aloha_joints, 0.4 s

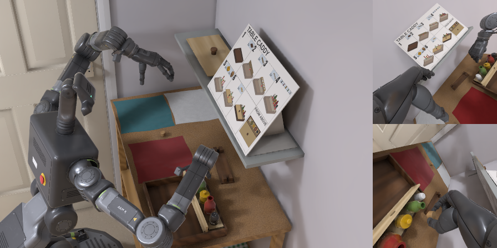R joints 118 79 -82 106 115 -72 -53, 486 -337 159, 34 -8 -94, 25 97 0, 8, tips 18 30 124, 17 62 125, 6 45 62, -10 43 56, -22 42 51. L joints 137 25 -65 96 -88 84 -137, 450 -11 393, 20 -16 -97, -77 58 -26, 96, tips 15 12 123, 21 -106 124, 4 -106 125, -13 -107 122, -28 -104 102. Torso joints 146. Base. Camera -270 -1378 1468, 41 65 -64, 86 -52 2
[2.394, 0.445, -1.139, 1.675, -1.532, 1.472, -2.384, 1.00, 0.015, 0.012, 0.123, 0.021, -0.106, 0.124, 0.004, -0.106, 0.125, -0.013, -0.107, 0.122, -0.028, -0.104, 0.102, 2.058, 1.383, -1.426, 1.849, 2.002, -1.264, -0.927, 0.08, 0.018, 0.030, 0.124, 0.017, 0.062, 0.125, 0.006, 0.045, 0.062, -0.010, 0.043, 0.056, -0.022, 0.042, 0.051, 0.146, 0.000, 0.000, 0.000]

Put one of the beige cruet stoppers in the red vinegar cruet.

[2.394, 0.445, -1.139, 1.675, -1.532, 1.471, -2.385, 1.00, 0.015, 0.012, 0.123, 0.021, -0.106, 0.124, 0.004, -0.106, 0.125, -0.013, -0.107, 0.122, -0.028, -0.104, 0.102, 2.045, 1.531, -1.384, 1.813, 2.070, -1.369, -1.081, 0.00, 0.020, 0.052, 0.116, 0.019, 0.040, 0.116, 0.006, 0.045, 0.062, -0.010, 0.043, 0.056, -0.021, 0.042, 0.051, 0.146, 0.000, 0.000, 0.000]
